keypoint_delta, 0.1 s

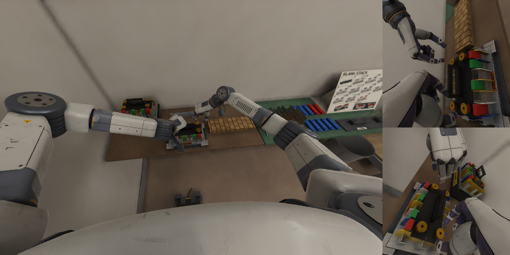R 54 582 491, -3 100 3, -100 -3 8, 20, tips 15 23 124, 16 71 125, 6 43 74, -10 40 66, -21 39 59. L -83 572 416, -31 88 36, -74 2 -68, 20, tips 15 -22 124, 15 -71 126, 7 -44 74, -10 -40 66, -22 -39 59. Base. Head -7 53. Camera 745, 0 80 60, 100 0 0

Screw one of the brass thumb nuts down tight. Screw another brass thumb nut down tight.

R486521526495500493505500493t500501500i500500500m500500500r500500500l500500500 L483538508496493519508493518t501500500i500500500m500500499r500500500l500500500 B500500500
